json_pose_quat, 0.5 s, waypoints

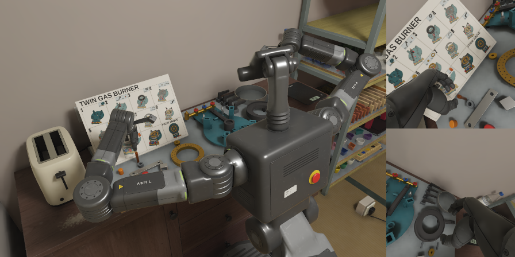R 420 -330 258, 0 0 -100, 97 -26 0, 59, tips 15 10 124, 24 83 125, 6 84 125, -10 41 66, -22 39 60. L 500 309 114, 0 1 -100, -94 34 0, 25, tips 15 -27 124, 24 -67 125, 6 -68 125, -10 -40 66, -21 -39 60. Base. Camera -426 557 847, 71 -40 -59, -53 -85 -5
{"right": {"position": [0.420, -0.330, 0.258], "rotation": [0.002, 0.794, 0.608, -0.001], "gripper": 0.059, "thumb": [0.015, 0.010, 0.124], "index": [0.024, 0.083, 0.125], "middle": [0.006, 0.084, 0.125], "ring": [-0.010, 0.041, 0.066], "little": [-0.022, 0.039, 0.060]}, "left": {"position": [0.500, 0.309, 0.114], "rotation": [0.002, -0.573, 0.819, 0.002], "gripper": 0.025, "thumb": [0.015, -0.027, 0.124], "index": [0.024, -0.067, 0.125], "middle": [0.006, -0.068, 0.125], "ring": [-0.010, -0.040, 0.066], "little": [-0.021, -0.039, 0.060]}, "base": [0.000, 0.000, 0.000]}

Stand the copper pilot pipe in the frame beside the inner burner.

{"right": {"position": [0.421, -0.330, 0.258], "index": [0.024, 0.084, 0.125], "ring": [-0.010, 0.041, 0.065], "little": [-0.021, 0.039, 0.060]}, "left": {"position": [0.500, 0.309, 0.093], "gripper": 0.026, "middle": [0.007, -0.068, 0.125]}}
